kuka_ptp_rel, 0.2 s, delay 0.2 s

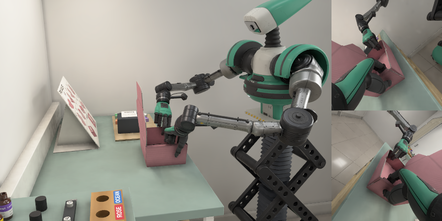R joints 46 48 -48 103 87 -57 -50, 488 -97 914, 20 14 -97, 13 98 17, 2, tips 14 41 121, 23 58 124, 7 59 123, -10 43 56, -22 41 51. L joints 51 44 -48 88 99 -70 -73, 507 131 909, 14 -17 -97, 10 98 -16, 3, tips 15 -37 123, 24 -55 124, 5 -56 122, -10 -44 56, -21 -42 51. Torso joints 286. Base. Camera 870 1232 1377, -27 -93 -25, -96 28 -1

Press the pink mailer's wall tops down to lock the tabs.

R: PTP_REL {A1 -0.35, A2 -0.33, A3 -0.11, A4 -0.82, A5 0.07, A6 0.30, A7 -0.84}
R: GRIP(0.0)
R: SET_thumb({thumb_x -1.5, thumb_y -8.3, thumb_z 4.2})
R: SET_index({index_x 0.5, index_y 4.9, index_z 2.0})
R: SET_middle({middle_x 0.8, middle_y 5.9, middle_z 4.9})
L: PTP_REL {A1 -0.30, A2 -0.53, A3 -0.22, A4 -0.82, A5 -0.28, A6 0.29, A7 -0.63}
L: GRIP(0.0)
L: SET_thumb({thumb_x -2.0, thumb_y 10.2, thumb_z 6.1})
L: SET_index({index_x 1.0, index_y -5.0, index_z 2.0})
L: SET_middle({middle_x 1.0, middle_y -5.0, middle_z 2.0})
